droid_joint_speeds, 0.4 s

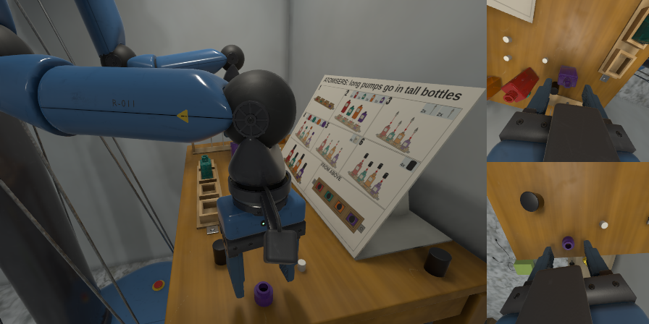R joints 22 -2 88 0 -86 -119, 394 -339 47, 0 0 -100, 99 12 0, 61. L joints -5 1 94 0 -96 -74, 443 187 100, -1 0 -100, -98 -19 0, 61. Torso joints 783. Base. Camera 341 -562 315, 14 91 -40, 98 -18 -5

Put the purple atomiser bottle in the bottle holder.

[0.00, 0.00, 0.00, 0.00, 0.00, 0.00, 0.35, 0.01, -0.01, -0.06, 0.02, 0.09, 0.01, 0.35, 0.000, 0.000, 0.000, 0.000]
